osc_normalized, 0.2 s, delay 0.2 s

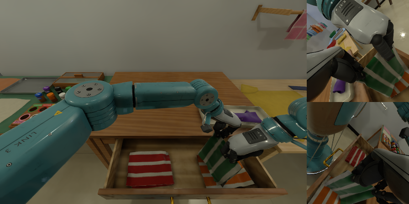R 326 -256 925, -1 -7 -100, 2 100 -7, 0, tips 14 35 124, 21 49 125, 5 50 125. L 415 -258 925, -1 -10 -100, 2 100 -10, 0, tips 16 -37 125, 22 -50 126, 5 -50 125. Base. Head 0 42. Camera 177 0 1307, 74 0 -67, 0 -100 0

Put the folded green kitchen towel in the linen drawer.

[0.003, 0.100, -0.045, 0.000, 0.000, 0.000, 1.00, 0.000, 0.000, 0.000, 0.000, 0.000, 0.000, 0.000, 0.000, 0.000, 0.001, 0.101, -0.042, 0.000, 0.000, 0.000, 1.00, 0.000, 0.000, 0.000, 0.000, 0.000, 0.000, 0.000, 0.000, 0.000, 0.000, 0.000, 0.000, 0.000, 0.000]
